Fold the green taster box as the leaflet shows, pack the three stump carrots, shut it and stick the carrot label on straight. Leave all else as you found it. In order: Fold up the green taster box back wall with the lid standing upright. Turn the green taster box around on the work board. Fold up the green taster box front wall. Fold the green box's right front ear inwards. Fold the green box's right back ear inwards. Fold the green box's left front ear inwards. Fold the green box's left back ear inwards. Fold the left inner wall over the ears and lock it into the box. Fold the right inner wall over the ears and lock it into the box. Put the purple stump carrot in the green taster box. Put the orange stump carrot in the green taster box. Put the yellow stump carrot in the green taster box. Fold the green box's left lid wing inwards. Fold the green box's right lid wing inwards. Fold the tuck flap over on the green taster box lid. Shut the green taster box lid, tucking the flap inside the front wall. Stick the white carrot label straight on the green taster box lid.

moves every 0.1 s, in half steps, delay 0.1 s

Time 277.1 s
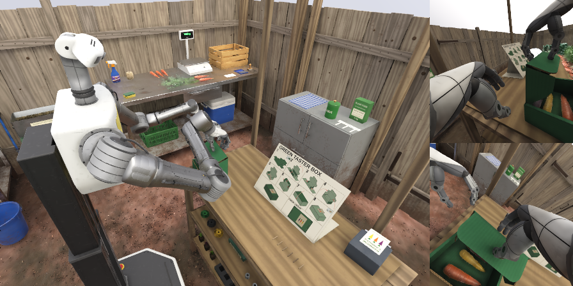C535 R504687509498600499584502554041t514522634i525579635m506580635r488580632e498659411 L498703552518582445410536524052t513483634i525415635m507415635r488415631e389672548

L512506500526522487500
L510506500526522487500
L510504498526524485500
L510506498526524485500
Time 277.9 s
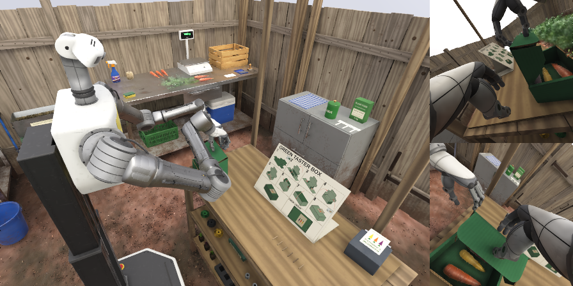C535 R504687509498600499584502554041t514522634i525579635m506580635r488580632e497659411 L504708551521593470433536565052t513483634i525415635m507415635r488415631e399668549

L529552413484524511500
L526550410481522518500
L524544410482522522500
L518536413482520524500
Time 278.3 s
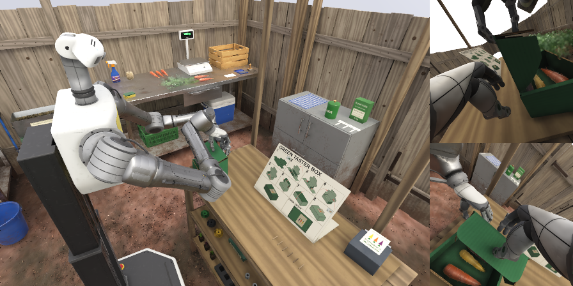C535 R504687509498600499584502554041t514522634i525579635m506580635r488580632e497659411 L509719533508590458442539572052t513483634i525415635m507415635r488415631e415668542

L515528416484518525500
L508514446491512518500
L502502477
hold
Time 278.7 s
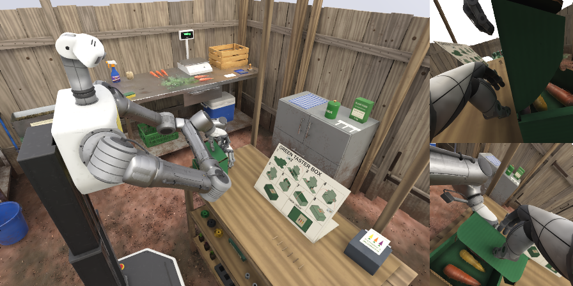C535 R504687509498600499584502554041t514522634i525579635m506580635r488580632e497659411 L512726517487584448446538575052t513483634i525415635m507415635r488415631e432664533

hold
hold
hold
L490496492502498500500
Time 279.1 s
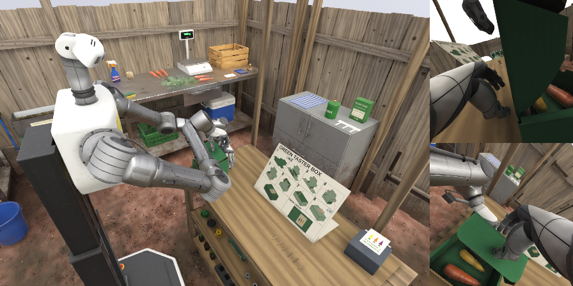C535 R504687509498600499584502554041t514522634i525579635m506580635r488580632e497659411 L512726517487585448446538575052t513483634i525415635m507415635r488415631e432663533

R499502494502500498500m500499500 L481496487502496498500
R489504486508500488500 L479498488500496498500
R475510476514498477500 L488496490
R468516471517498472500 L495496493
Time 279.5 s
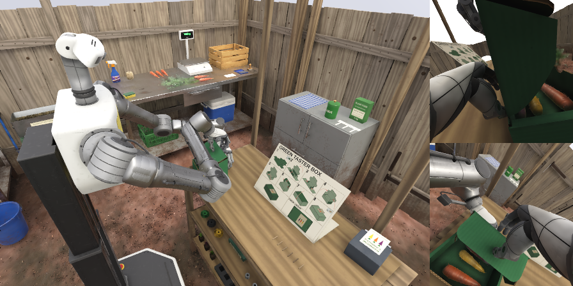C535 R503687509501600501584498554040t514522634i525579635m506579635r488580632e497660410 L509726516489585449445538574052t513483634i525415635m507415635r488415631e426668534

R465520474519498472500r500499500
R461524477518498474500i500499500
R459526479516500475500e485528474 Lt500499499
R464530480516500477500e485524476
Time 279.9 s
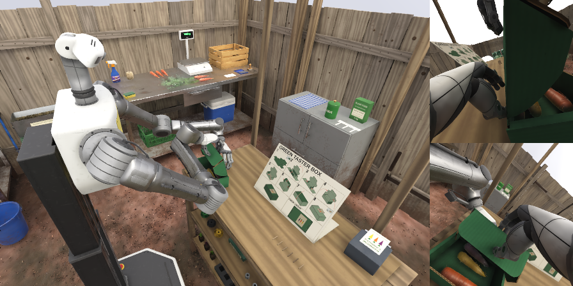C535 R496690505521597514581475553039t514523634i525579635m506579635r488580632e494667403 L509725515489585448445538574053t513484634i525415635m507415635r488415631e425668534

R466534482514500479500
R470536483513500481500 Lt500499500
R473538485513500481500 Lt500499500
R475540486511500484500
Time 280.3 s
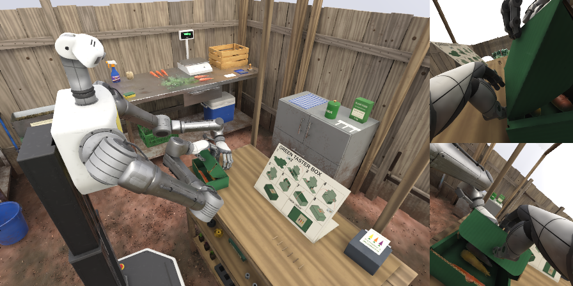C535 R490696502536591523576458549040t514523634i525579635m506579635r488579632e490672398 L509725515489585448445538574052t513483634i525415635m507415635r488415631e425668534

R477540488510500486500
R486526492
R495510495501498496500t500501501i500498500e504498497 Lt500498501
hold
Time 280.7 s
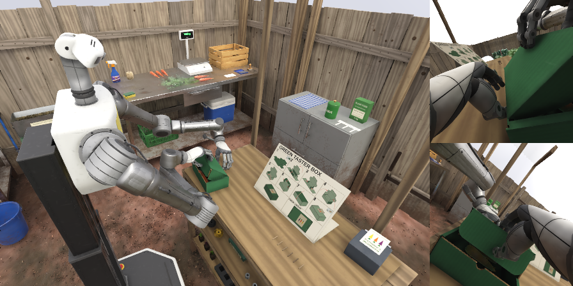C535 R485703500544585529572447546041t514522634i525579635m506579635r488579632e486677396 L509725515489585448445538574052t513483634i525415635m507415635r488415631e425668534

R502502498500500500500t500504500r500497500
Rt501508498i499496499m500498500r500495500
Rt501508498
Rt500506499i500497500m500499500 L497498496
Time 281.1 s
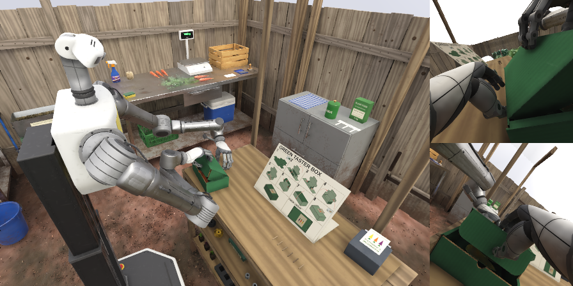C535 R485703500544585529571447546040t514523635i525579635m506579635r488577632e486676396 L509725515489585448445538574051t513482635i525415635m507415635r488415631e425668534

Rt500503500i500498500 L495498497t500499499
Rt500502500
Rm500501500 Lt500500499
Rt500502500i500499500
Rt500501500
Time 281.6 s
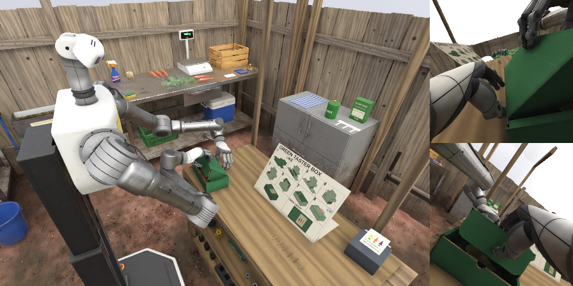C535 R485703500544585529571447546040t514523634i525579635m506578635r488575632e486676396 L509725516489585448445538574051t513482634i525415635m507415635r488415631e425669534

R499508496501500496500
R495520493506498491500
R492530489510498488500
R490534490510500486500
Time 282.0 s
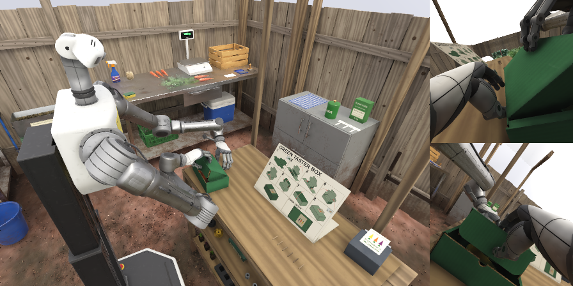C535 R484706499547582532568443545041t514522634i525579636m506579635r488575632e486677395 L509725515489585448445538574051t513482634i525415635m507415635r488415631e425669534

R492526491506500489500i500499500 Lt500500501
R497514494 Lt500500501
hold
Lt500501500
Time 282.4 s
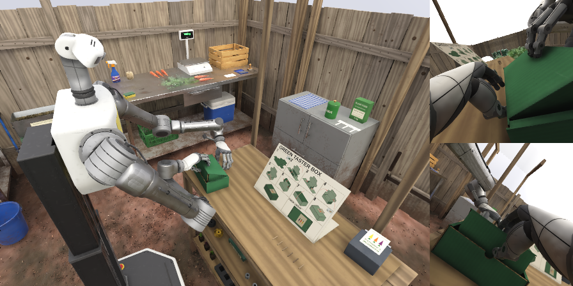C535 R483710498552578535565437543042t514521635i525579636m506579635r488575632e483679394 L509725516489585448445538574051t513482634i525415635m507415635r488415631e425669534

hold
R501502496t500501500i500499500
R498504490498500502500t500501500i500499500e506496499
R495506487t500499500i500501500m500501500r500501500
R495504487498500502500i500501500m500501500r500501500 Lt500501500
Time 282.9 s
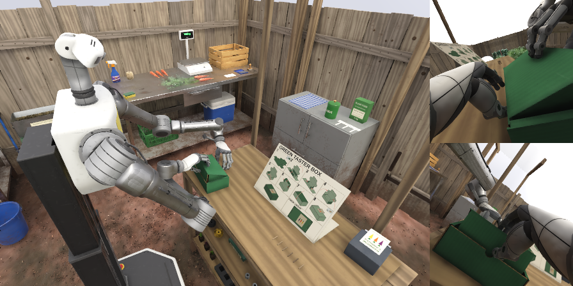C535 R483710498551578535565438544043t514520635i525580636m506579635r488576632e483679394 L509725515489585448445538574051t513483634i525415635m507415635r488415631e425669534

R493504485498500502500
R491506485498500502500
R491506485499500504500t499494500i500502500m500503500r500502500
R491506483497500505500t498488500i499506500m500507500r500508499
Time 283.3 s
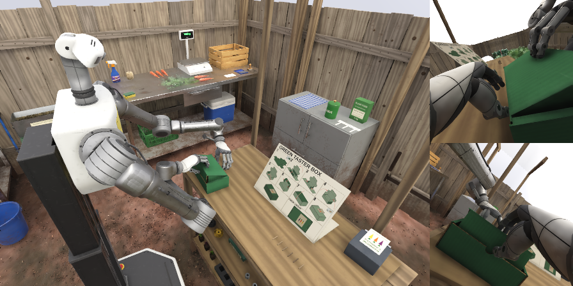C535 R481711496550580534566439544042t514524634i525582636m506581635r489578632e483679392 L509725515489585448445538574052t513483634i525415635m507415635r488415631e425669534

R491512485494500509500t497484499i499508499m500510499r500513499
R490518490487500519500t499493500i499506499m500508500r500512499
R490520492482500524500t500499500m500505499e500500498
R491522494484500523500i500499500r500501500e502498502
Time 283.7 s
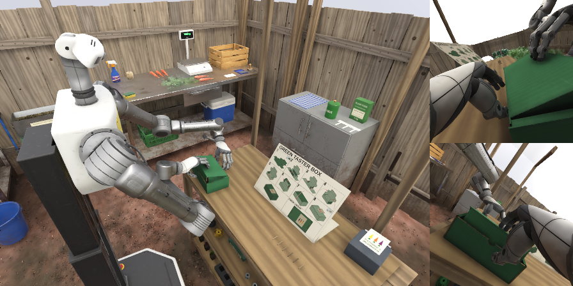C535 R479714493542586529572449548066t512510634i525593635m506592635r488591631e482680390 L509725515489585448445538574052t513483634i525415635m507415635r488415631e425669534

R495520495488500521500t500502500m501500500r500497500
R495518497489500516500i500496500m501498501
R497512496492500512500t500501500m500497501
Ri500497500m500496500
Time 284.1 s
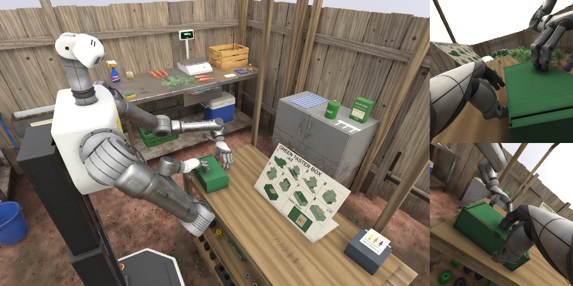C535 R477719493530593520577464552064t512512634i525591635m507594635r489590631e482681390 L509725515489585448445538574052t513483634i525415635m507415635r488415631e425669534

Rm500495500
Rm500494500
Rm500493500
R498502498m500492500e487510494
Ri500499501m499492500e463528485
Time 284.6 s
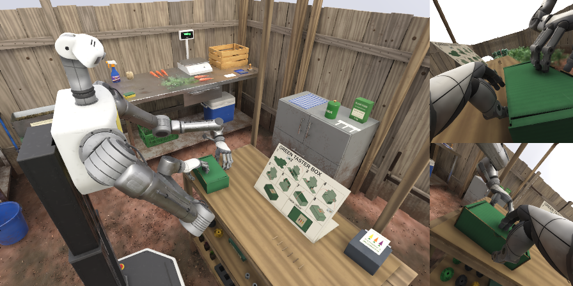C535 R477719493529594520578465552062t512513634i525589635m507594635r489589631e482681390 L509725515489585448444538574052t513483634i525415635m507415635r488415631e425669534

Rm499491500e441540477
Rm499491499e430542476
Ri500499500m500490499e427540479
R499504496i500500499e446528486
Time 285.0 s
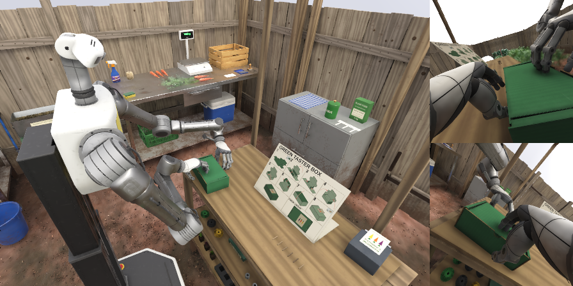C535 R477719493529594520578465553061t512513634i525589636m506591635r489589631e471688386 L509725515489585448445538574052t513483634i525415635m507415635r488415631e425669534

Re475512495
Rm500491499
hold
hold
R503462485i500499500m500493500r500499500 L505460517502498500500t500499500m500501500r500501500
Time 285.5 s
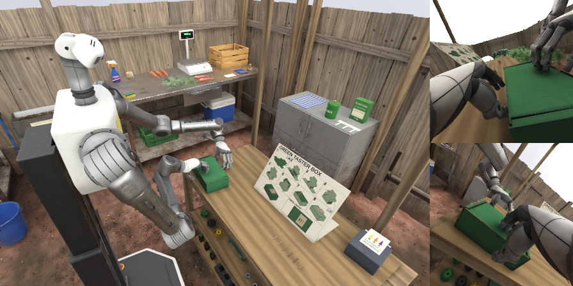C535 R477719493529594520578465552060t512513634i525589635m506590635r489589631e464691384 L509725515489585448445538574052t513483634i525415635m507415635r488415631e425669534

R511422472498502502500t501504500i500496500m500494500r500496500 L509422537506496499500t501496500i500504500m500505500r500504500
R534420455497504505500i500497500m500501500e531488480 L493408548516500497500t501492500i500507500m500508500r500508500
R560446440496506509500t501518498i499490500m500498500e542482462 L466420549526504497500t502490500i500510500m500510500r500510500
R576462429496508509500t500501500i500499500m500501500e543480449 L452428550532506498500t502489500i500511500m500511500r500511500
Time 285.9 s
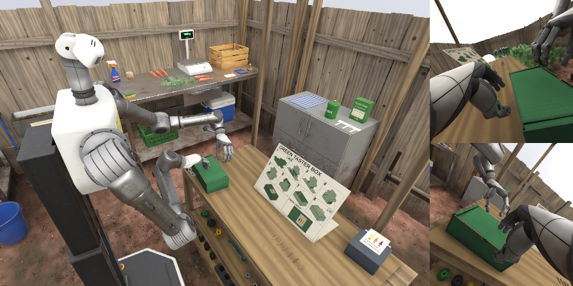C535 R480708488527594518579467552053t513516634i525586635m506584635r489586631e467690382 L509713522490588453444534576045t514480634i525419635m507419636r488418631e421666540

R582468426494508509500t500498500e542480443 L448432548534508498500t502490500i500512500m500511500r500511500
R582472426494508509500e540476444 L446434547536510495500t501495500i500505500m500506500r500505500
R580472426494508509500e540474444 L444434549536510495500t501497500i500504500m500504500r500504500
R578474426496508509500e538472444 L444436549534510498500i500501500m500501500
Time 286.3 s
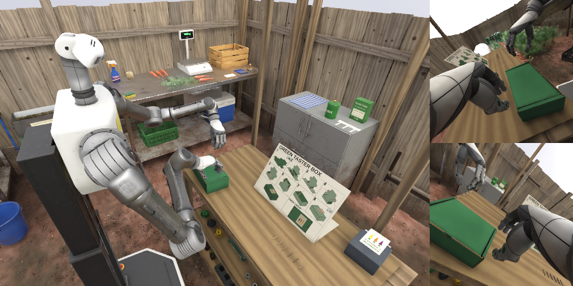C535 R497701473520597513584476549051t513518634i525584635m506585635r489585631e476686370 L499699534491597477449515585020t515468634i525432635m507432636r488431631e409662551

R580472428496508509500e538468444 L446436549534510498500t500492498i499505499m500503499
R582472428494508509500e537464446 L446436549536510497500t500499500i500501500m500501500
R580472426494508509500e535462449 L449440544532510498500t500497499i500502499m500501499
R577474423494508509500e532460445 L467462529520506498500t500490497i500505498m500503499
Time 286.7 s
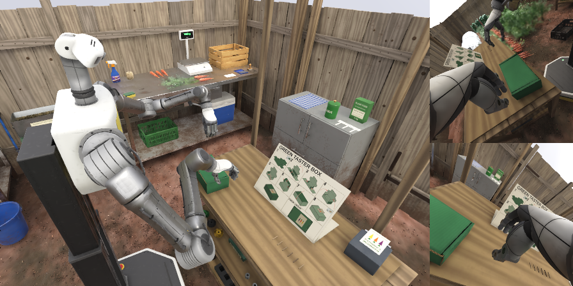C535 R514696457514599509588484545052t513517634i525585635m506585635r489585631e483679358 L488686546494600504455494589013t516464633i524435635m507434635r488433632e399654561

R573474421496508509500e526460444 Lt500501500i500499500m500499500
R567474414496510509500e520460441 Lt499503501
R558474408496512509500e513462439
R547476402496514509500e506462434
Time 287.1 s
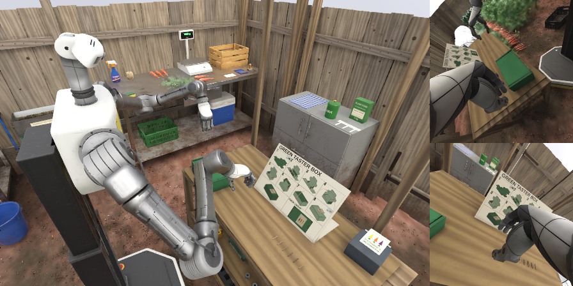C535 R529690441506600505591492540052t513517634i525585635m506585635r489585631e489671345 L484681551495599513458486590012t516463633i525435635m507434635r488433631e395651563

R536476398496514509500e497462431
R523480394498514509500e486464427
R512480392500516508500e478466425 Le505492503
R502484390498518511500e470466424 L498498498
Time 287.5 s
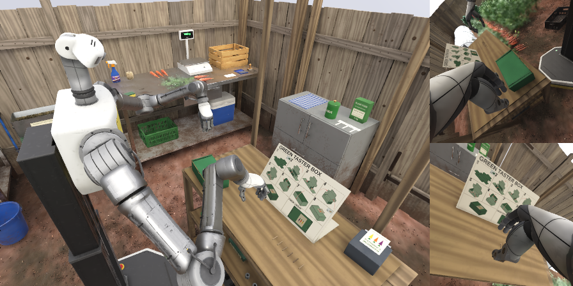C535 R537686419500600502595500531052t513517634i525585635m506585635r489585631e488663329 L484681551495599512458487590016t516465634i525433635m507433635r488433631e396651563

R496484393498518509500e464464425
R494484391500516508500
R492486390500516508500
R490486390498518511500
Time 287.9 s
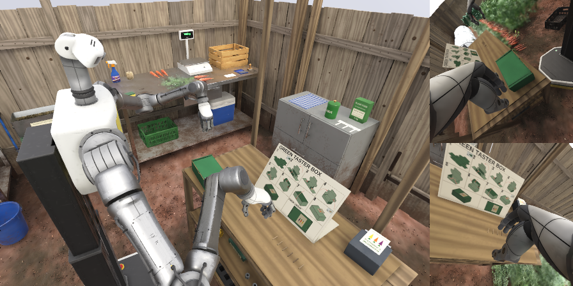C535 R537683396493600503598506519052t513517634i525585635m506585635r489585631e479655312 L484681551494599512458487590016t516465634i525433635m507433635r488433631e395650564

R490486392498518511500
R490484392498516509500
R490484390498516509500
R490484392500518508500
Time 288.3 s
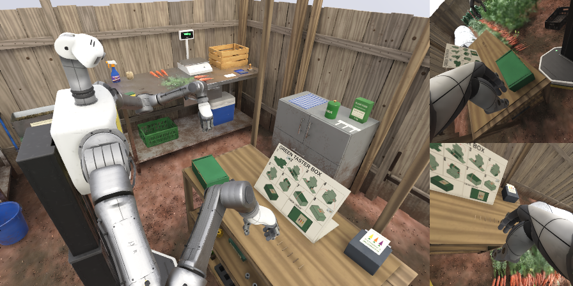C535 R535680373486599504599513507052t513517634i525585635m506585635r489585631e467645297 L484681550495599512458487590016t516465634i525433635m507433635r488433631e395650564

R492486390500518508500
R492486390498518509500
R490486390498516509500
R490486390498518511500
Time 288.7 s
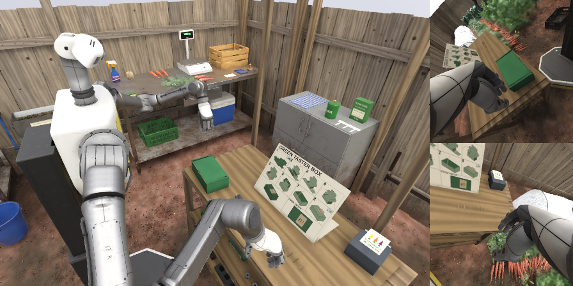C535 R533677350481598506598519494052t513517634i525585635m506585635r489585631e453637287 L484681550495599512458487590016t516465634i525433635m507433635r488433631e395650564

R490486390498518511500
R490486392498516509500
R490486392498516509500
R490486392498518509500
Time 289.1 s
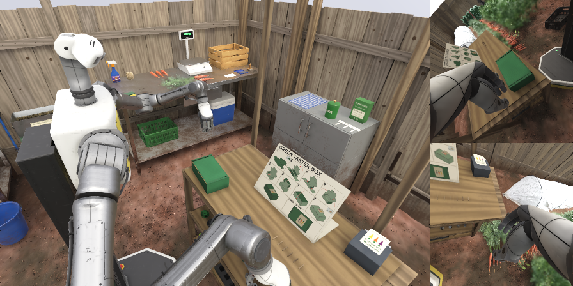C535 R531674327475596509595526482052t513517634i525585635m506585635r489585631e442633283 L484681550495599512458487590016t516465634i525433635m507433635r488433631e395650564

R490484390498518509500
R490486390498516509500
R489486398498516509500
R492492436499510506500
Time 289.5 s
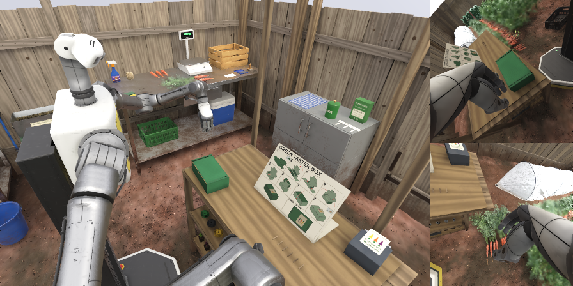C535 R529671303470595512590532471052t513517634i525585635m506585635r489585631e436630281 L484681550495599512458486590016t516466634i525433635m507433635r488433631e396650564

hold
R498498500
hold
hold
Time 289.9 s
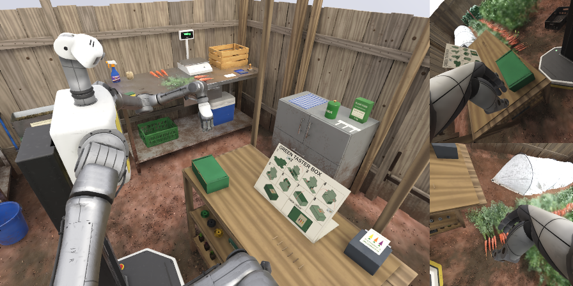C535 R529670295468594513588535467052t513517634i525585635m506585635r489585631e436629281 L484681550494599512458486590016t516465634i525433635m507433635r488433631e396650564

hold
R494498501 L496498501
R494498503 L496498503
hold
